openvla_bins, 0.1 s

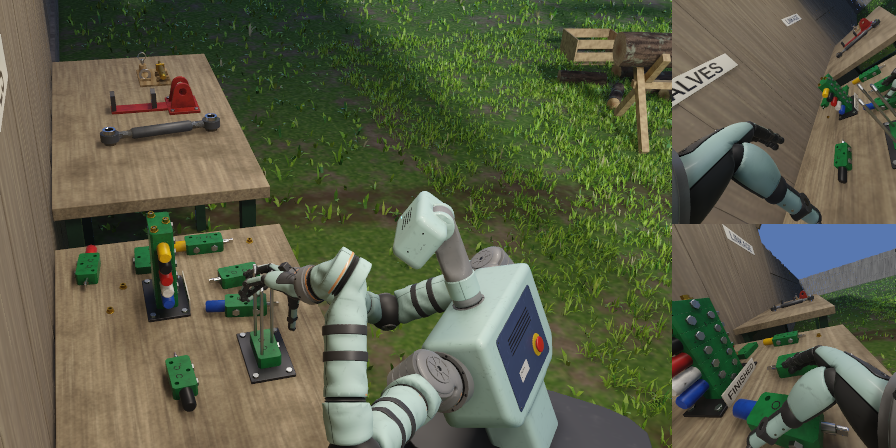R -207 149 1871, -89 44 14, -12 -51 85, 81, tips 13 -10 104, 20 86 105, 6 89 105. L -118 152 1388, -34 72 60, 82 54 -19, 81, tips 13 10 103, 18 -89 104, 3 -90 105. Base. Camera 1157, 4 -86 -51

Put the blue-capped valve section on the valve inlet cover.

126 135 132 128 128 128 241 128 128 128 128 128 128 128 127 128 128 128 128 128 128 128 255 128 128 128 128 128 128 128 128 128 128 128 128
